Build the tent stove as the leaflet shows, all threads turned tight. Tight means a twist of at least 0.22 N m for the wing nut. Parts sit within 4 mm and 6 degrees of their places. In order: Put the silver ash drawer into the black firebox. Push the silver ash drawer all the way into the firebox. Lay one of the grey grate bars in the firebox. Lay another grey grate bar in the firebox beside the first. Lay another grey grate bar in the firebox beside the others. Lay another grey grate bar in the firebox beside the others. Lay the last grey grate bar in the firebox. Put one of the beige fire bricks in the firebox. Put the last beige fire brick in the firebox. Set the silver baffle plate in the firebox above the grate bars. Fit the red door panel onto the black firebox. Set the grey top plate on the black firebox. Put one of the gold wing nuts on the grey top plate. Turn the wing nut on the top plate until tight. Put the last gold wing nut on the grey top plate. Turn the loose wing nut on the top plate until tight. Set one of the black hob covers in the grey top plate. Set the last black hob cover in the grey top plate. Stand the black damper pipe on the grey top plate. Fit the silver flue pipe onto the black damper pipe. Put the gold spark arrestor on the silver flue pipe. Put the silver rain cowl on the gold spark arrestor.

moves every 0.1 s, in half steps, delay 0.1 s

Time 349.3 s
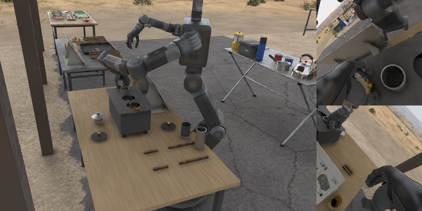C528 R455640764500600500421500439034t515522624i524571625m506572625r490540566l479539560e544612798 L445676651500600500418500442039t516479625i525420625m506430625r490459563l478460558e474621584

L501468498i499505500l501500501
L503458497i500502500r500501501
L503456499r500501501
L503460499
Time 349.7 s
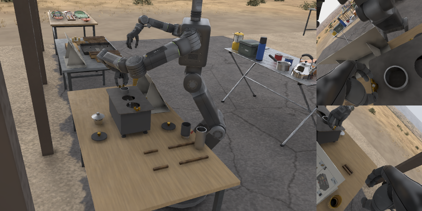C528 R454640764500600500421500439034t515522624i524571625m506572625r490540566l479539560e544612798 L444672651500600500418500442035t515478625i524428625m506429625r490459565l479461559e473620584

L501472498
L501484498
hold
hold
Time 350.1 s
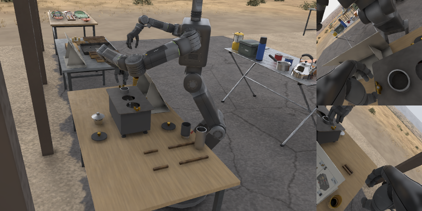C528 R454640764500600500421500439034t515522624i524571625m506572625r490540566l479539560e544612798 L444666651500600500418500443035t515478625i524428625m506429625r490460566l479461559e472618583

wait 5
L494500487500488500500
L486500475500474500500
L481500465498462499500
L480500464498460499500
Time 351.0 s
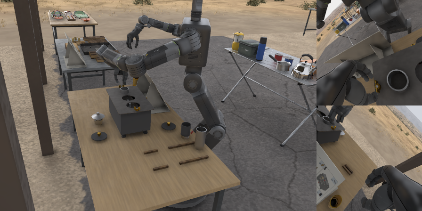C528 R454640765500600500421500439034t515522624i524571625m506572625r490540566l479539560e544612798 L443666649500600499423500436035t515478625i524428625m506429625r490460566l479461559e473618581

L478500463498458499500e516494459
L478502463498458499500
L478502462496458499500
L478502462498460499500
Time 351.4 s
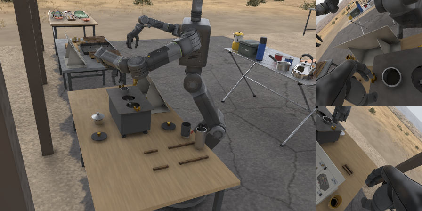C528 R454641764500600500421500439034t515522624i524571625m506572625r490540566l479539560e544612798 L438667642502600498444499417034t515478625i524428625m506429625r490460566l479461559e477617573

L478502462498458499500
L479504460498460499500
L479506460498460499500
L478508457498458499500
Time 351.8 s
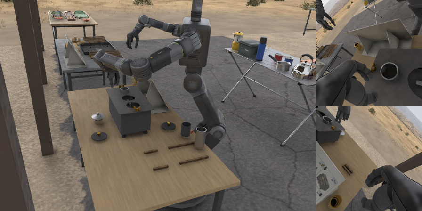C528 R454640764500600500421500439034t515522624i524571625m506572625r490540566l479539560e544612798 L434667635503600497468498405034t515478625i524428625m506429625r490460566l479461559e481617566

L478508457498458499500
L479508455496458499500
L479512455496460499500
L479514453498460499500e522490470
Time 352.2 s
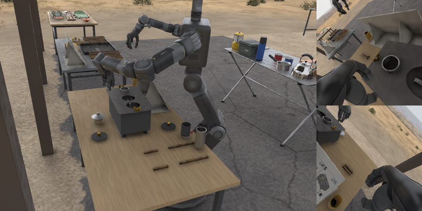C528 R454640764500600500421500439034t515522624i524571625m506572625r490540566l479539560e544612798 L430669627505600496496497400034t515478625i524428625m506429625r490460566l479461559e485617560

L481516450498458499500
L482516448498458499500
L482522446498458499500
L483526444496458500500
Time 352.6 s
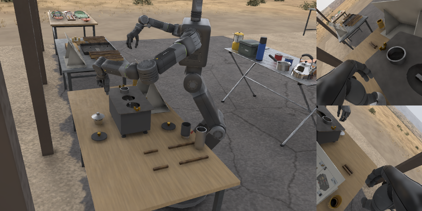C528 R454640764500600500421500439034t515522624i524571625m506572625r490540566l479539560e544612798 L426673618508600497524495403034t515478625i524428625m506429625r490460566l479461559e490616555

L484530442496458500500
L488534444496460499500
L489538440498460499500
L493540441498458499500
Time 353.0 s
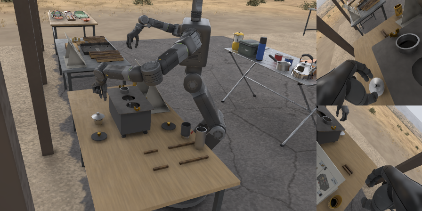C528 R454640764500600500421500439034t515522624i524571625m506572625r490540566l479539560e544612798 L422679607509600497550493413034t515478625i524428625m506429625r490460566l479461559e495616550

L495540442498458499500
L497542447498458499500
L497540452496460500500
L500538457496460499500
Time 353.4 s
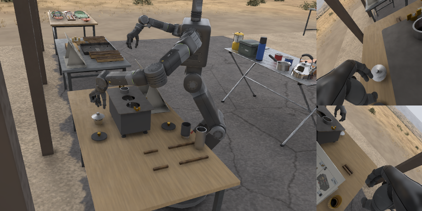C528 R454640764500600500421500439034t515522624i524571625m506572625r490540566l479539560e544612798 L421687596511599499572491431034t515478625i524429625m506429625r490460566l479461559e499617547

L501534460496460499500
L503534460496458499500
L502530467497458501500
L502528468498458499500e506500496
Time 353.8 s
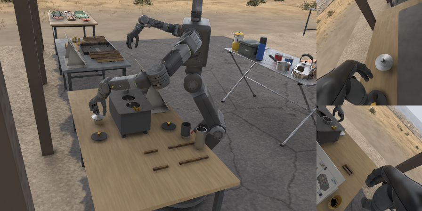C528 R454640764500600500421500439034t515522624i524571625m506572625r490540566l479539560e544612798 L421694587512599499588489453034t515478625i524429625m506429625r490460566l479461559e502617545

L501524470498458499500
L500522472496458499500
L501522475496458499500
L501520477496458499500
